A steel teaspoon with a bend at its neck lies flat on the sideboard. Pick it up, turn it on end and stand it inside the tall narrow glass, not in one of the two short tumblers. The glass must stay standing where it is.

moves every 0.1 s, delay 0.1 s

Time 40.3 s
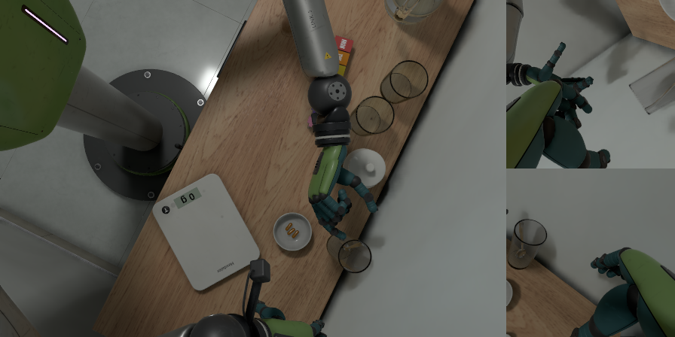C587 R516686198500600500593500464096t515488623i521606624m504606625r487607622l472604602e419670176 L545687237565508424576500565038t515490624i515418625m506456574r490460566l479461559e507669369

hold
hold
hold
hold
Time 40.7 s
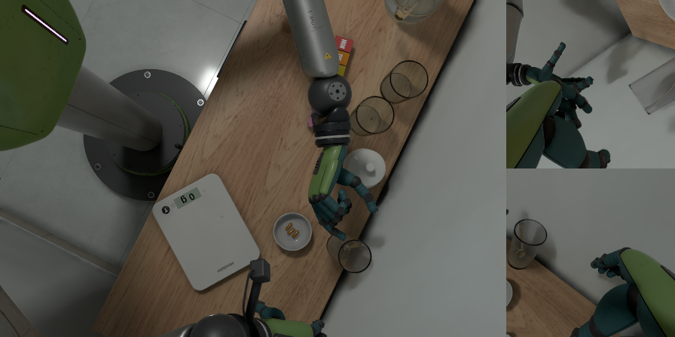C587 R516686198500600500593500464096t515488623i521606624m504606625r487607622l472604602e419670176 L545687237565507424576500565038t515490624i515418625m506456574r490460566l479461559e507670369

hold
hold
hold
hold
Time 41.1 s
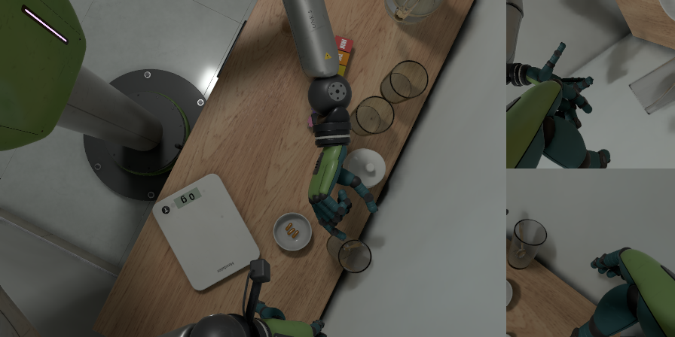C587 R516686198500600500593500464096t515488623i521606624m504606625r487607622l472604602e419670176 L545687237565507424576500565038t515490624i515418625m506456574r490460566l479461559e507670369

done
